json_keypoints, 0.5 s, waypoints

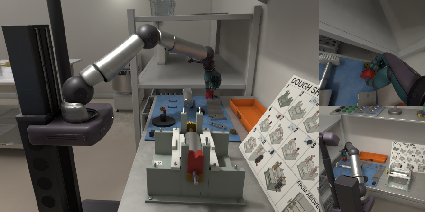R 612 474 66, 0 0 -100, 42 91 0, 35, tips 15 22 124, 21 72 125, 4 72 125, -12 72 122, -27 75 109. Base. Camera 450 -843 439, -9 94 -34, 100 8 -2
{"arm": {"points": [612.4, 474.4, 186.0, 600.5, 448.9, 66.2, 623.6, 499.0, 65.9], "thumb": [14.8, 21.8, 124.2], "index": [20.7, 72.0, 125.4], "middle": [3.9, 72.1, 125.3], "ring": [-12.1, 72.5, 121.9], "little": [-27.3, 74.7, 108.9]}, "base": [0.0, 0.0, 0.000]}

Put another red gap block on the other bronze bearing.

{"arm": {"points": [612.1, 474.4, 175.5, 600.2, 448.7, 55.6, 623.5, 499.3, 55.4], "thumb": [14.8, 21.9, 124.2], "index": [20.7, 72.5, 125.5], "middle": [3.9, 72.3, 125.4], "ring": [-12.3, 73.0, 122.1], "little": [-27.4, 74.5, 108.7]}, "base": [-0.1, -0.1, 0.000]}
